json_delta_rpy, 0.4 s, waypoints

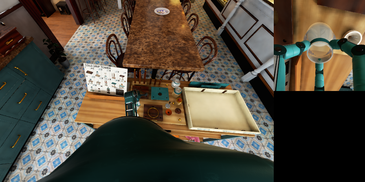R 476 -70 109, 0 0 -100, -82 58 0, 44, tips 0 -29 151, 27 16 152, -26 15 151. Base. Head -11 59. Camera 97 -13 925, 51 -10 -85, -19 -98 0

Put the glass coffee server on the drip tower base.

{"arm": {"position": {"x": -11.4, "y": -17.2, "z": 30.6}, "rotation": {"roll": 0.0, "pitch": 0.1, "yaw": -2.5}, "grip": 0.20, "thumb": {"thumb_x": 0.0, "thumb_y": 27.1, "thumb_z": -13.5}, "index": {"index_x": -34.5, "index_y": -19.7, "index_z": -21.5}, "middle": {"middle_x": 33.4, "middle_y": -19.7, "middle_z": -20.4}}, "base": {"forward": 0.1, "left": 0.0, "turn_left": 0.0}}
